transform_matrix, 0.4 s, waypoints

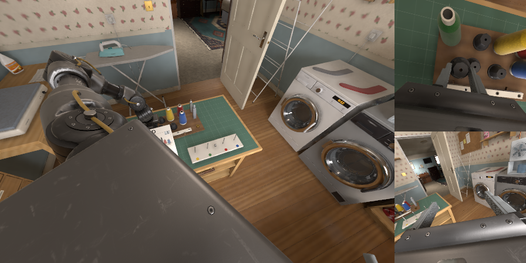R 370 -360 1135, 88 47 -7, 47 -88 0, 110. L 300 639 893, 18 32 -93, 87 -49 0, 40. Base. Head 43 54. Camera 102 50 1579, 43 40 -81, 68 -73 0
right matrix: 0.060 0.468 0.882 0.370 0.032 -0.884 0.467 -0.360 0.998 0.000 -0.068 1.135; gripper: 0.110
left matrix: 0.455 0.873 0.176 0.300 0.813 -0.488 0.317 0.639 0.362 -0.001 -0.932 0.893; gripper: 0.040
base: 0.000 0.000 0.000
head: 0.748 0.945

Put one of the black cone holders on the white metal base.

right matrix: 0.062 0.468 0.881 0.371 0.032 -0.884 0.467 -0.360 0.998 -0.001 -0.070 1.135
left matrix: 0.665 0.704 0.248 0.419 0.656 -0.710 0.256 0.547 0.357 -0.008 -0.934 0.944; gripper: 0.026
head: 0.746 0.945
